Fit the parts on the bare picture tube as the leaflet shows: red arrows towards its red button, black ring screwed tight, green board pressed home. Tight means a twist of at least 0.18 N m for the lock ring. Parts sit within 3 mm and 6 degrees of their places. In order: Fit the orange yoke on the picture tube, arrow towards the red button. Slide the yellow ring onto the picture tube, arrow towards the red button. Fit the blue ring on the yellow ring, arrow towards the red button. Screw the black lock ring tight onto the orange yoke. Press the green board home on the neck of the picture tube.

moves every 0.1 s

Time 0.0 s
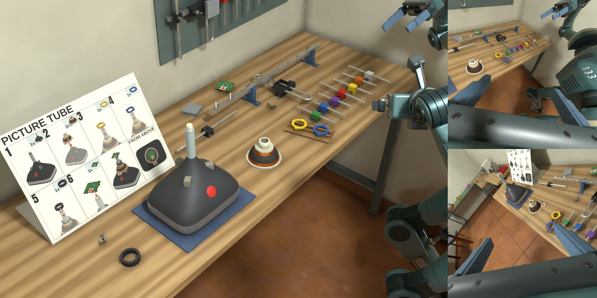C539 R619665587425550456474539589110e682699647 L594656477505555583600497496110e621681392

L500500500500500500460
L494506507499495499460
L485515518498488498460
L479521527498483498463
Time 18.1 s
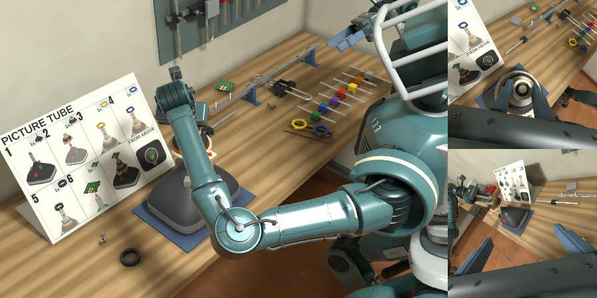C539 R570665561417550476497539592110e646699604 L475686498507578562599499490033e503678407

L500531500
L500532500
L500527499
L500519499
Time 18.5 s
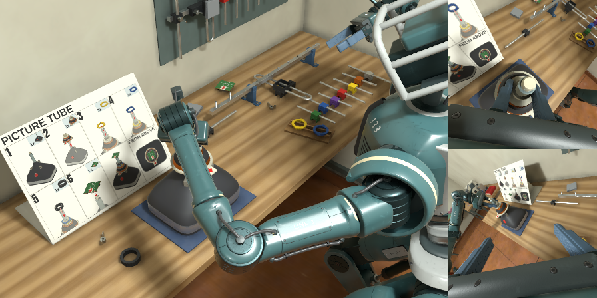C539 R570665560417550476497539592110e646699604 L475698498507578562599499490033e504684403

L500515499
L500513500500500500529
L500507500
L500503499
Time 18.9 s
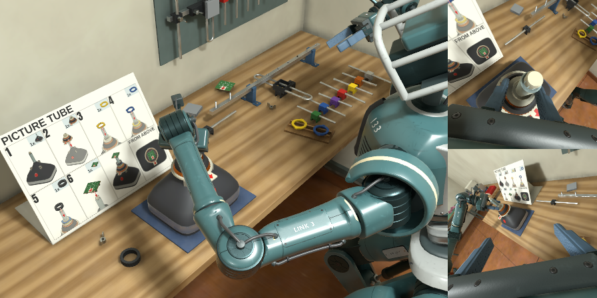C539 R570665560417550476497539592110e646699604 L475703498507578562599499490052e505686402

hold
hold
hold
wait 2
R496507511503498498460 L498493489
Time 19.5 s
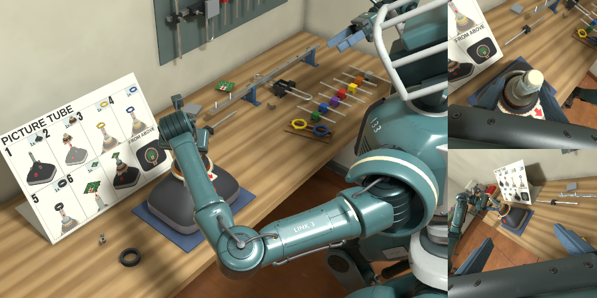C539 R570665561417551476496538592110e646699604 L475703497507578562599499489062e505686402

R491517522505496497500 L497487477
R489532524507495495500 L495484469
R490545521509494494500 L492485465
R492551517510494494500 L486492462
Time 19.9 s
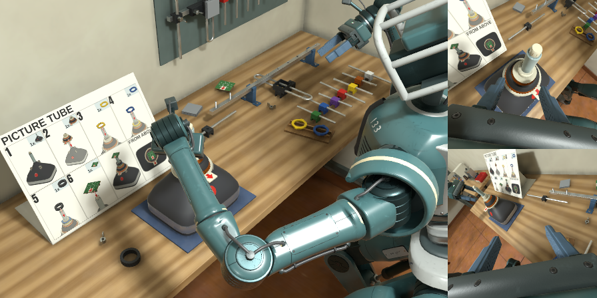C539 R566680570423559475491528595076e644709600 L473696484507578562599499490062e507684395

R493553515510493494500 L481500458499501500500
R494553512510493493500 L477505458e509495483
R494553512511493493500 L476506459e508496486
R494554514511493493500 L477506460499500501500
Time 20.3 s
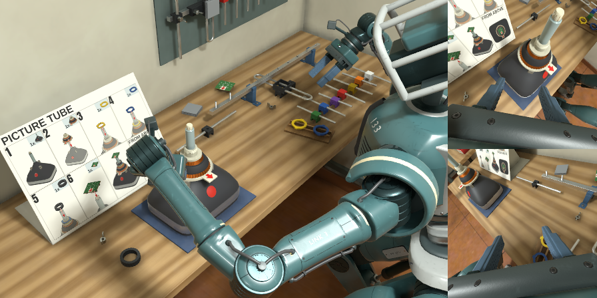C539 R563703576432570477482515597070e646722592 L463698466508578562599499489062e511683388

R494553516511493493500 L479507463
R495551515510493494500 L484505473
R495548514510493494500 L489503482499501500500
R496540511508495495500 L493502489
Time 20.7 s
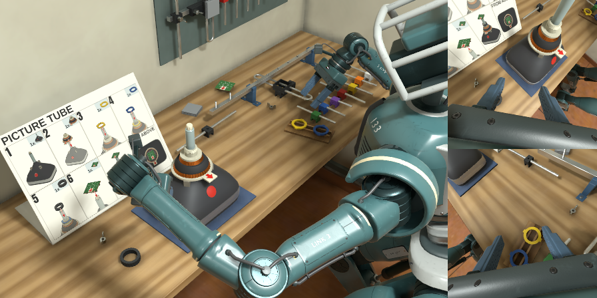C539 R561724582441578481473503596070e651728587 L457700455508579561599500488062e513683385

R497527508506497496500 L496501495
R499517504504498498500
R499509502502499499500 L500500499
R500503501
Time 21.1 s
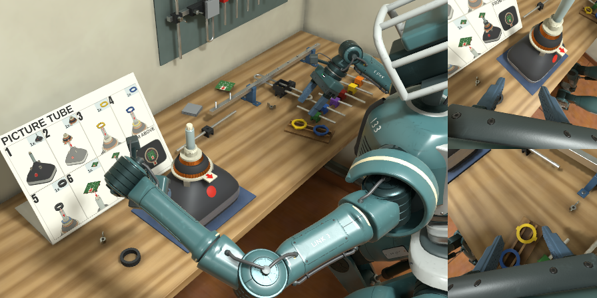C539 R560730583444581483470500596070e653728585 L457700454508579561599500488062e513683385

hold
hold
hold
R496514499500499500500
R493527499e500511489
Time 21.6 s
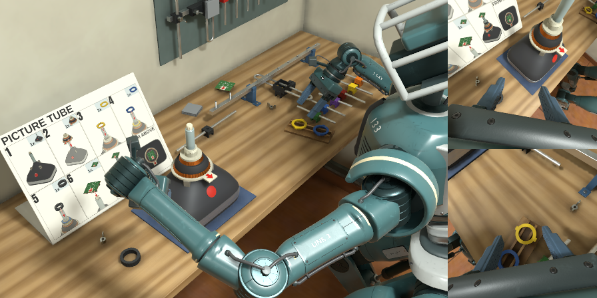C539 R559734583444581482470500595070e653729585 L457700454508579561599500488062e513683385

R492530499e500512488
R493524499500500500500e499509491
R494519499
R494516499
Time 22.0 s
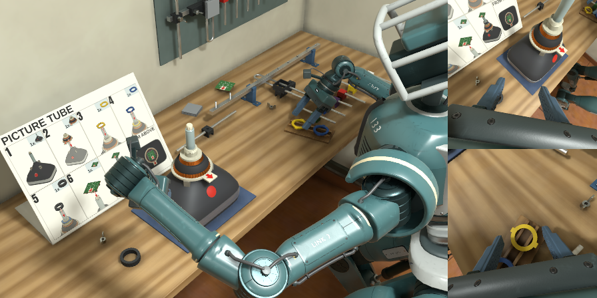C539 R556744583444581482469500595070e653733581 L457700454508579561599500488062e513683385

R496510499
hold
hold
R500499500500500500460
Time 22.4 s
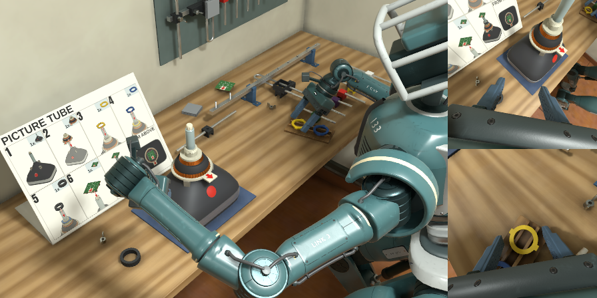C539 R556746583444581482470500595070e653734580 L457700454508579561599500488062e513683385

R500500500500500500460
R500500500500500500460
R500500500500500500460
R500500500500500500460
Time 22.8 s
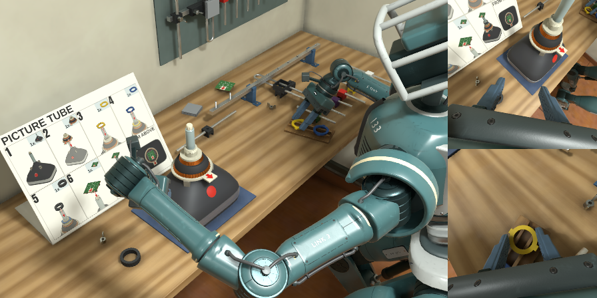C539 R556746583444581482470500595047e653734580 L457700454508579561599500488062e513683385

R500500500500500500490
R500500500500500500490
R500500500500500500490
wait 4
R500484500
R498469498
R490463489500501500500
